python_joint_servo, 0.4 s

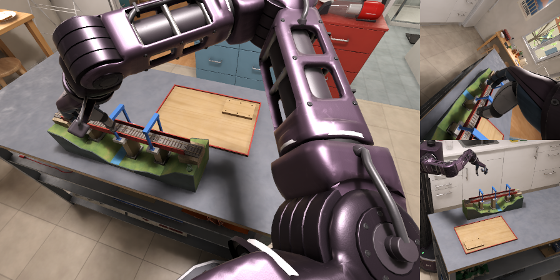R joints 108 38 -94 124 70 -71 51, 459 -29 297, 13 -15 -98, 79 61 1, 51, tips 12 8 104, 20 70 105, 5 71 105, -9 34 55, -18 33 50. Torso joints 736. Base. Head -37 53. Camera 110 -46 599, 48 -36 -80, -60 -80 0
arm.servo_j([1.888, 0.661, -1.648, 2.165, 1.218, -1.235, 0.884])
arm.gripper.move(0.051)
arm.move_thumb(0.012, 0.008, 0.104)
arm.move_index(0.020, 0.070, 0.105)
arm.move_middle(0.005, 0.071, 0.105)
arm.move_ring(-0.009, 0.034, 0.055)
arm.move_little(-0.018, 0.033, 0.050)
torso.move(0.736)
base.move(0.000, 0.000, 0.000)
head.move(-0.645, 0.919)

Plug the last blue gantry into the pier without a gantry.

arm.servo_j([1.964, 0.558, -1.725, 2.151, 1.224, -1.194, 0.992])
arm.gripper.move(0.050)
arm.move_index(0.020, 0.069, 0.105)
arm.move_little(-0.018, 0.034, 0.049)
